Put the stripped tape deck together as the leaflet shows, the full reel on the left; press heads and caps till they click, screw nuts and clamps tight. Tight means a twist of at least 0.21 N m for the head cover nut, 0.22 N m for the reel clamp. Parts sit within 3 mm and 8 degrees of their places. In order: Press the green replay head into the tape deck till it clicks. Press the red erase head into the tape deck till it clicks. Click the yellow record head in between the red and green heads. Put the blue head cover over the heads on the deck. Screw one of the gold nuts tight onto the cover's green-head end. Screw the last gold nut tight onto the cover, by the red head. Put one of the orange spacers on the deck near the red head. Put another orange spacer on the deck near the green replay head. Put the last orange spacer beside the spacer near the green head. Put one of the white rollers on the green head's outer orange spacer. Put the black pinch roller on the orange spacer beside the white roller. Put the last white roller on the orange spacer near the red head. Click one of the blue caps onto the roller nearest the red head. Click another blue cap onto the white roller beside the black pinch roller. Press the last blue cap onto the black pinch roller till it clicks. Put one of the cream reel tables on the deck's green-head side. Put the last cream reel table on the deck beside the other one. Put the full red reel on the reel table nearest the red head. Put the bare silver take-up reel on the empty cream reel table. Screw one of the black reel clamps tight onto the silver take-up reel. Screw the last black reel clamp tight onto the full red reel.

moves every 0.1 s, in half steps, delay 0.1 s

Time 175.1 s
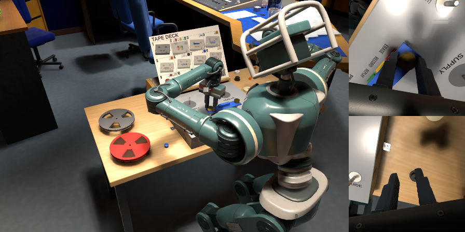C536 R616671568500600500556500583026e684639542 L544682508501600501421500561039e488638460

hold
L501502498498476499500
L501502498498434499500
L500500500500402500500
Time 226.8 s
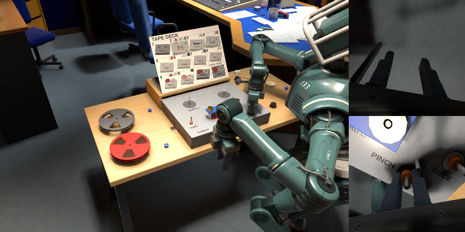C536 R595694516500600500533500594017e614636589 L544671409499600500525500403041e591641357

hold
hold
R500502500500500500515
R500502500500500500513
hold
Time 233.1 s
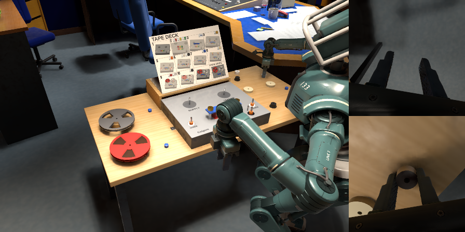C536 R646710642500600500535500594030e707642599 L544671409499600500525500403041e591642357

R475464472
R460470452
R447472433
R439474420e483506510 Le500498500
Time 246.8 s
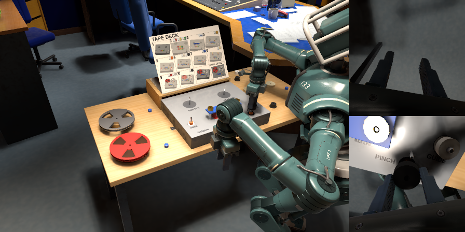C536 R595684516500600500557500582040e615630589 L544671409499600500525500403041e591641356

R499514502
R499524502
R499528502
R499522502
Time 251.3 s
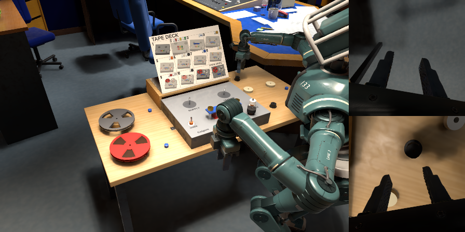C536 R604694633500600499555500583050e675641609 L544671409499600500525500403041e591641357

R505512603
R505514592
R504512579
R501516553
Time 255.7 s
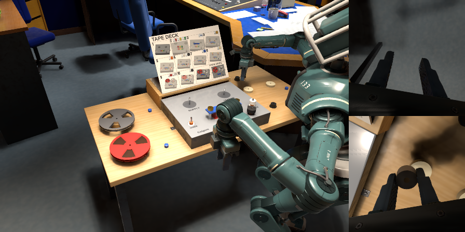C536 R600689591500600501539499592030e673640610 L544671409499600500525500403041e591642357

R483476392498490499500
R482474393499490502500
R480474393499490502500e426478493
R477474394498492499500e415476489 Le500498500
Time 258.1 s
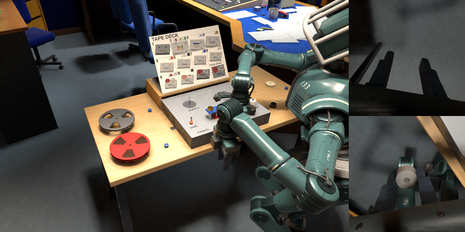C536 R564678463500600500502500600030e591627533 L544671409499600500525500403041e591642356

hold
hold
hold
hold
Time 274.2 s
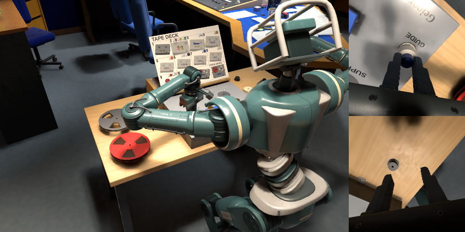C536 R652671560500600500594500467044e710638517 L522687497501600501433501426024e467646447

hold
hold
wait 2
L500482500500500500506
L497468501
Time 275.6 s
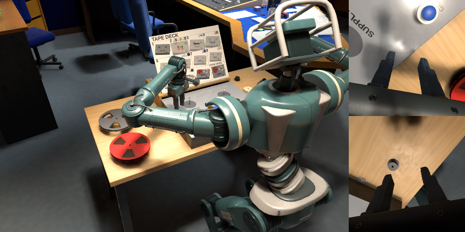C536 R652671560500600500594500467044e710638517 L504681513506600499453502412038e468645451

L425508574498468495500e512494536
Re500500500 L425508574500468496500e513492541
L427508575500468496500
L427510575500470496500
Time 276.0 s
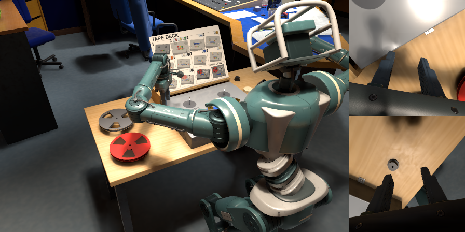C536 R652671560500600500594500467044e710638517 L488683529510599499475501403038e472644459

L428524573500470496500
L432536568499472497500
L443554558499476497500
L455564546501480498500
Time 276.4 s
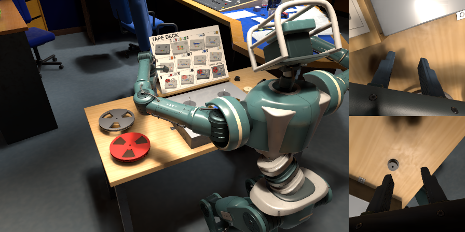C536 R652671560500600501594500467044e710638517 L472690544515599500497500400038e479645472

L472560529503488499500
L486544516
L495524506
L499508502
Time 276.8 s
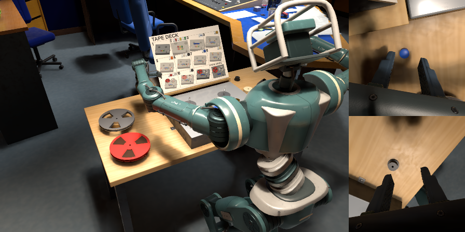C536 R652671560500600501594500467044e710638517 L468700548516599501503501400038e484648477

hold
hold
L500510500
L499524502
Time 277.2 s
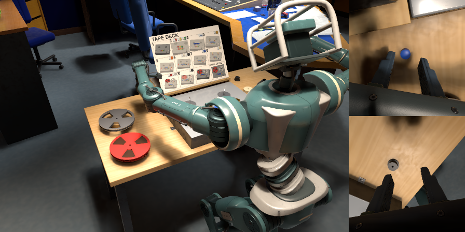C536 R652671560500600500594500467044e710638517 L468700548515599501503501400038e483648476

L497538501
L497546501
L497542501
L500532500
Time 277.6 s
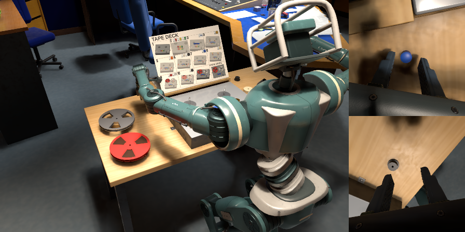C536 R652671560500600500594500467044e710638517 L468708549516599501503501400038e485652477

L500516500
hold
hold
L500500500500498500462
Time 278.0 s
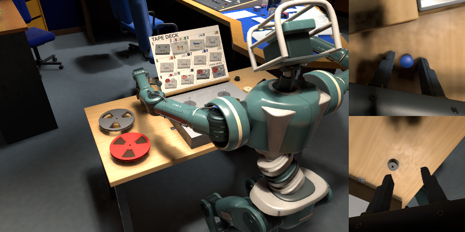C536 R652671560500600500594500467044e710638517 L468711548515599501503501400038e485653477

hold
hold
hold
hold
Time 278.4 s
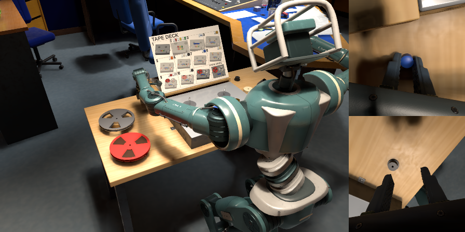C536 R652671560500600500594500467044e710638517 L468711549515599502503501400019e485653477

hold
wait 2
L503482499
L506464496
L518442484
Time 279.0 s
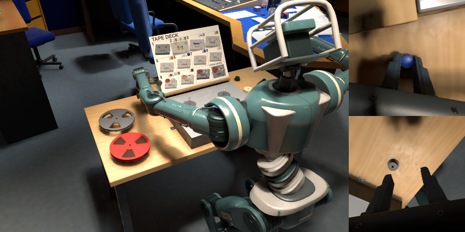C536 R652671560500600500594500467044e710638517 L469706548515599502503501400019e484652476

L535430472
L551426464498498499500
L567430462
L582444464498496499500
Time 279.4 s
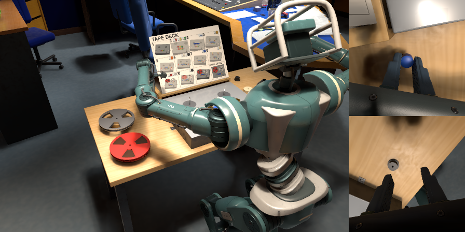C536 R652671560500600500594500467044e710638517 L479693542515599502504501400019e476648467

L592458466
L600466472499496497500
L602470478499496497500
L603472485
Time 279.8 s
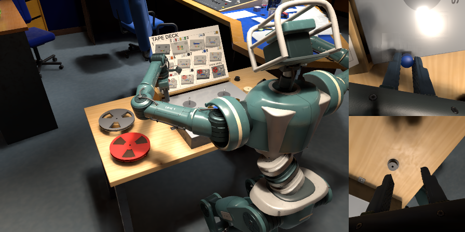C536 R652671560500600500594500467044e710638517 L499685536515599502507501400019e474647463

L604472487500496500500
L607474491500496500500
L606480493
L605486494499496497500
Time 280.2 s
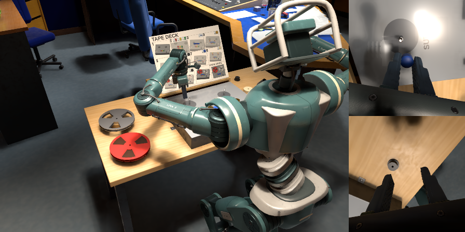C536 R652671560500600500594500467044e710638517 L521680533515599503509501400019e477645469

L607488495
L608490498500496500500
L608490498500496500500
L606490497
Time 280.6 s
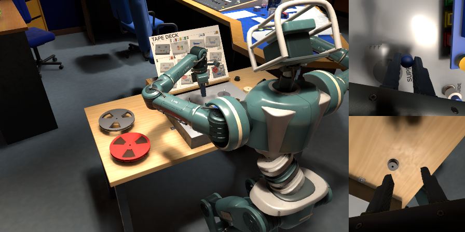C536 R652671560500600500594500467044e710638517 L544677533516599503513501401019e486644480

L606492497500498500500
L607492500500496500500
L607490502
L606494503501496498500
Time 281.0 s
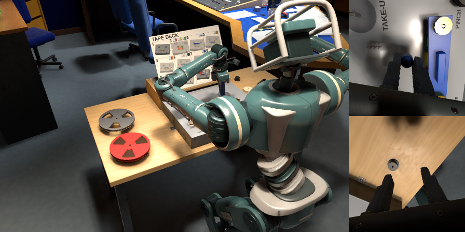C536 R652671560500600500594500467044e710638517 L567675533516599503515500401019e499642490

L606500503501496498500
L608504504500496500500
L605508505500496500500
L594512505
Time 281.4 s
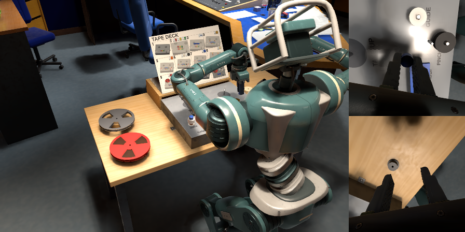C536 R652671560500600500594500467044e710638517 L589676533516599503518500402019e516640499

L577516504501498498500
L549522502501498498500
L524526500
L507518499
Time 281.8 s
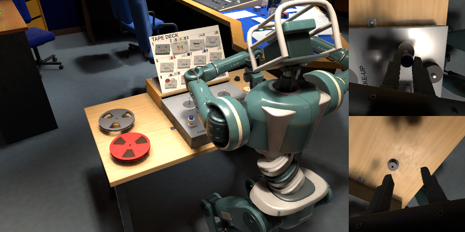C536 R652671560500600500594500467044e710638517 L601681534516599503519500402019e525641502

L503506499
hold
hold
L497508503
L496514505
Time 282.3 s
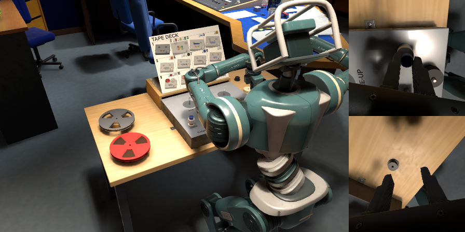C536 R652671560500600500594500467044e710638517 L601682534516599503519500402019e525642502

L497516503
L500516500
L500514500
L500514500
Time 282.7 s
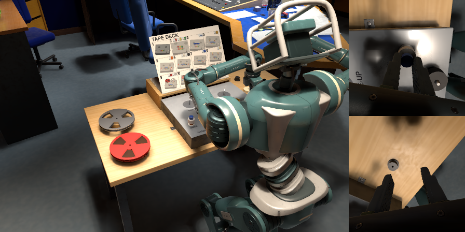C536 R652671560500600500594500467044e710638517 L601685534516599503519500402019e525643502

hold
L500506500
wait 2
L500512500
R500500500 L500518500
L500518500
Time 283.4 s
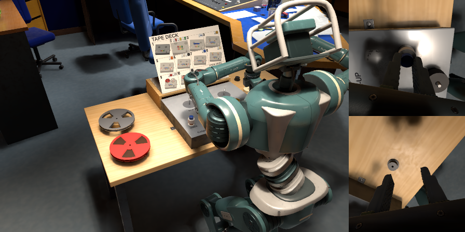C536 R652671560500600501594500467044e710638517 L601686534517599504519500402019e525644501

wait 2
L498512499
L500506500
L500502500
L500500500
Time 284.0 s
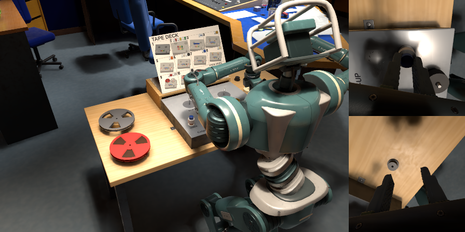C536 R652671560500600500594500467044e710638517 L601686534517599504519500402019e525644502

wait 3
L500502500
hold
hold
L500502500500500500514
L500502500500500500513
hold
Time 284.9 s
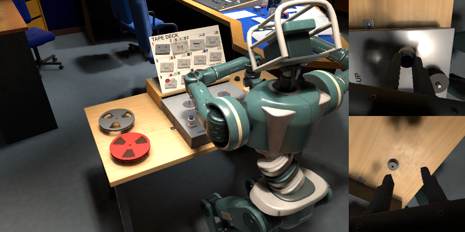C536 R652671560500600500594500467044e710638517 L601686534517599503519500402026e525644501

hold
hold
hold
R506508511500496500494 L498482499
R511516525500492500500 L491464496500498500500
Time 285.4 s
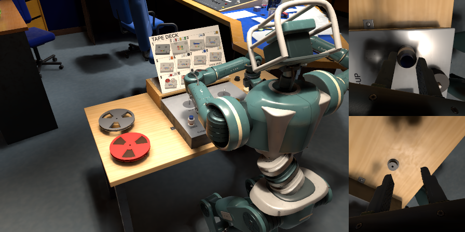C536 R652671561500600501594500467044e710638517 L601686534516599503519500402032e525643501

R518528543500486500500 L472458490499492502500
R524538559500480500500 L449462477499486502500
R530544570500476500500 L425468467499482502500
R532546576500474500500 L407478458498478504500
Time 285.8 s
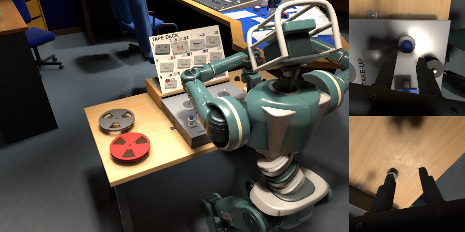C536 R656678571500600500598500478038e709639519 L593677531516599505526500403032e515639499

R535550579500474500500 L400486455497476503500
R535550579502474501500 L398492454497474503500
R535550579503474499500 L396496454496474505500
R534550576503474499500 L396498454496474505500
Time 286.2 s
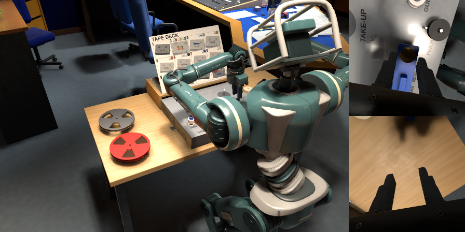C536 R664688587500600500600500497038e704640525 L572674521513599506543500410032e496639489

R532546571501476498500 L396498454497474503500
R528540561502480501500e469500530 L396498454497474503500e453506457
R517534540502488501500 L396496454495474502500e426502415
R509528524503494499500 L395498451496474500500
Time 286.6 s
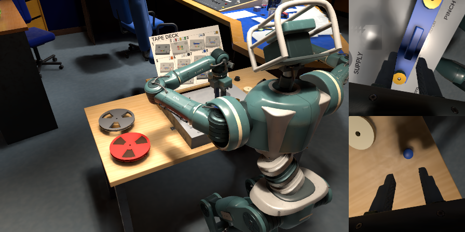C536 R670698601500600500599500513038e698641532 L550674512509599505559499419032e480640473

R503516508 L395498451497474503500
R501504503 L398498454496476505500
L398496454496476505500
L397496452497474503500
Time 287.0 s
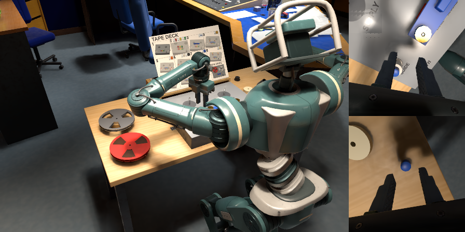C536 R671700603501600500599499515038e697642532 L528673502507600505573498432032e468641451

L397496452497474503500
R500500500 L396498454497476503500
L396498454497476503500
L399496453497474503500
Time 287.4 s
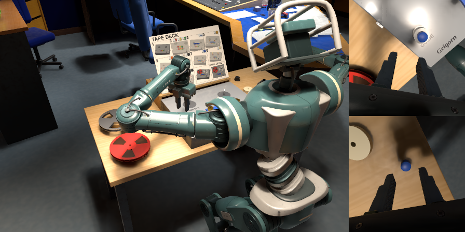C536 R670700603501600500599499514038e697642532 L506672492504600504584499446032e464641428

L399496453497474503500
L398498454496474505500
L401498456496476505500
L411496460497478503500
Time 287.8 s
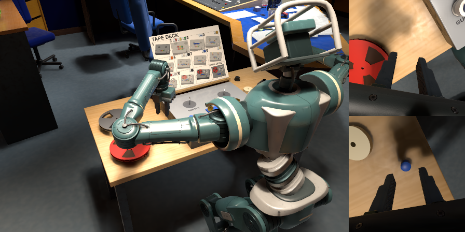C536 R670700603501600500599499514038e697642532 L485672482501600502593499463032e465641411

L430496466499482502500
L453498477499488502500
L476500489499494502500
hold
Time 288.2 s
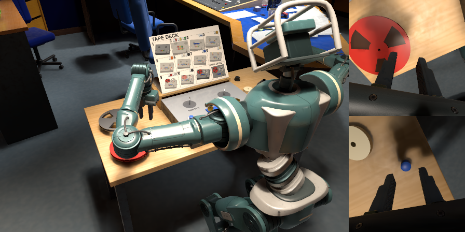C536 R670700603501600500599499514038e697642532 L472671475500600501597500474032e467641405

hold
hold
R498512499
R498524499
R498538499
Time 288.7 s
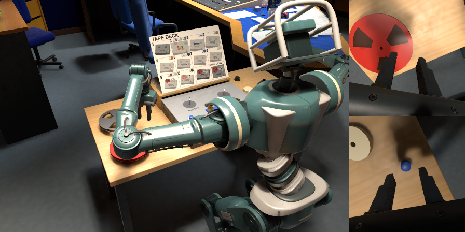C536 R670702603501600500599499514038e697642532 L471671475500600501597500474032e467641405

R498544499
R497542501
R499530502
R500516500
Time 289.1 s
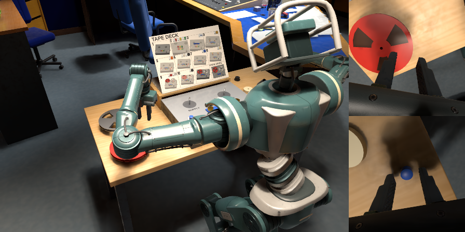C536 R670711603501600500599499514038e696644533 L471671475500600501597500474032e467641405

hold
hold
hold
R500500500500500500462
hold
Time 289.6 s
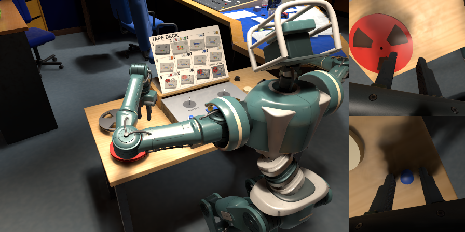C536 R670712603501600500599499515038e696645533 L471671475500600501597500474032e467641405

hold
hold
hold
hold
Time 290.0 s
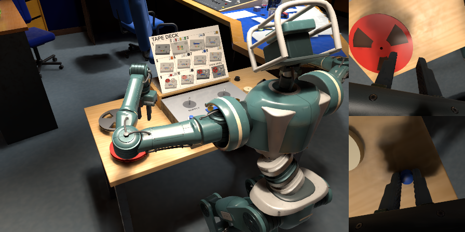C536 R670712603501600500599499514019e696645533 L471671475500600501597500474032e467641405

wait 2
R499484497
R492468492
R478462475
R461466454
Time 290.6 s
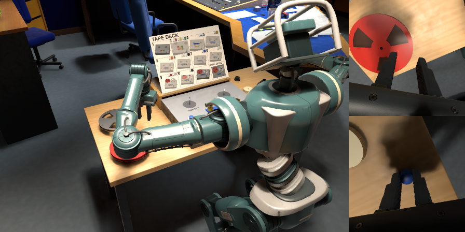C536 R669707601501600501599499515019e698643531 L471671475500600501597500474032e467641405

R448468440500498500500
R438470428
R433470424
R433470424
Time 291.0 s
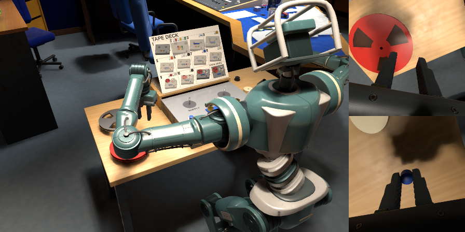C536 R657701588501600501599499515019e703642527 L471671475500600501597500474032e467641405

R433470424
R434470422e501488498 Le500502500
R434470422497498501500
R431470423
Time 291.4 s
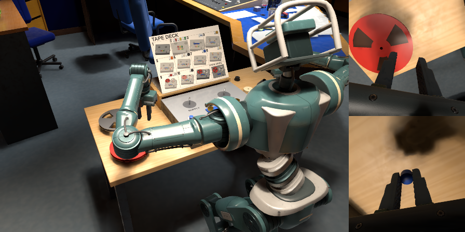C536 R643694572501600501599499515019e703640526 L471671475500600501597500474032e467641405

R431472423
R433470424
R433470424
R431470423
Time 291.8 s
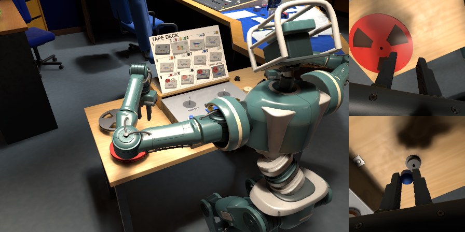C536 R629688556500600501599500516019e699639530 L471671475500600501597500474032e467641405

R433470424e460478535
R433472424
R431476423500498500500
R431480423
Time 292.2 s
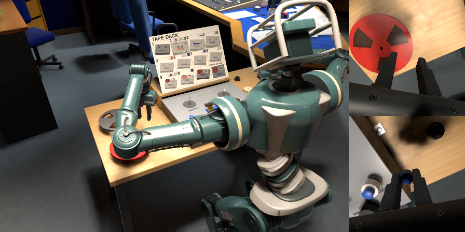C536 R615682539500600501599500516019e688634539 L471671475500600501597500474032e467641405

R432484422
R432490422e413472538
R441496432
R450502445
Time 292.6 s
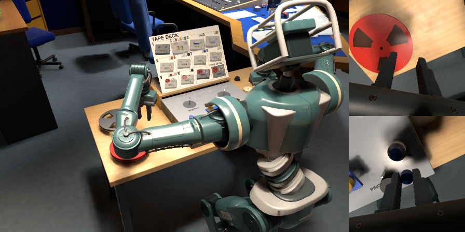C536 R601679523500600501599499517019e670629547 L471671475500600501597500474032e467641405

R469512466
R484522482499498502500
R496518494
hold
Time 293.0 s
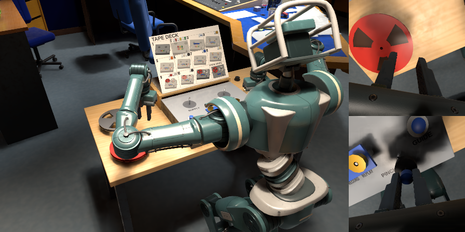C536 R595682516500600500598500518019e663629549 L471671475500600501597500474032e467641405

hold
hold
R497506501
R497514501
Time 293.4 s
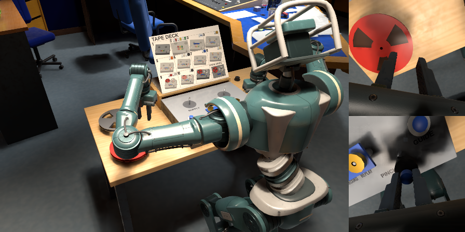C536 R595683516500600501598500518019e663629549 L471671475500600501597500474032e467641405

R500516500
R501516498
R500514500
R500512500
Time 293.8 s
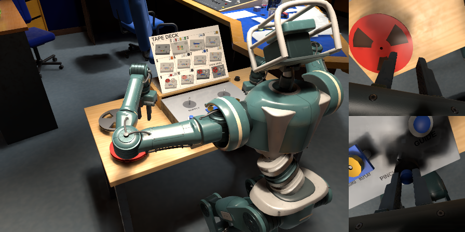C536 R595686516500600500598500518019e663631549 L471671475500600501597500474032e467641405

R500508500
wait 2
R500510500
R500516500
R500516500
